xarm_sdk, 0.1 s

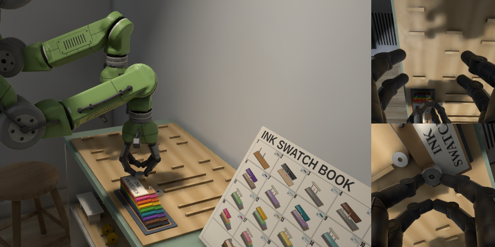R 394 -119 813, 4 8 -100, -88 47 0, 16, tips 18 -17 147, 18 16 146, -18 5 142, -18 -6 142. L 397 65 903, 0 0 -100, 100 0 0, 69, tips 18 42 147, 18 -42 147, -18 -42 147, -18 42 147. Base. Camera -12 -1059 1368, 46 80 -38, 88 -48 5
right.set_servo_cartesian([393.9, -119.1, 813.3, 180.0, 5.0, -118.0])
right.set_gripper_position(110)
right.move_thumb(17.7, -16.6, 146.5)
right.move_index(18.4, 15.8, 146.0)
right.move_middle(-18.4, 5.4, 142.2)
right.move_ring(-18.4, -6.4, 142.4)
left.set_servo_cartesian([396.7, 65.3, 902.6, -179.9, 0.0, 90.1])
left.set_gripper_position(464)
left.move_thumb(18.3, 42.5, 146.6)
left.move_index(18.4, -42.4, 146.5)
left.move_middle(-18.4, -42.1, 146.6)
left.move_ring(-18.4, 41.8, 146.5)
base.move(0.0, 0.0, 0.0)

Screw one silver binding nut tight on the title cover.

right.set_servo_cartesian([391.9, -121.8, 812.1, 180.0, 4.5, -118.6])
right.set_gripper_position(11)
right.move_thumb(18.6, -2.0, 140.1)
right.move_index(18.4, -3.0, 138.6)
right.move_middle(-18.4, -2.1, 138.2)
right.move_ring(-18.4, 0.9, 139.3)
left.set_servo_cartesian([396.1, 64.7, 902.9, -180.0, -0.1, 90.1])
left.set_gripper_position(468)
left.move_thumb(18.3, 42.6, 146.6)
left.move_middle(-18.4, -42.9, 146.6)
left.move_ring(-18.4, 42.1, 146.6)
base.move(0.0, -0.1, 0.0)
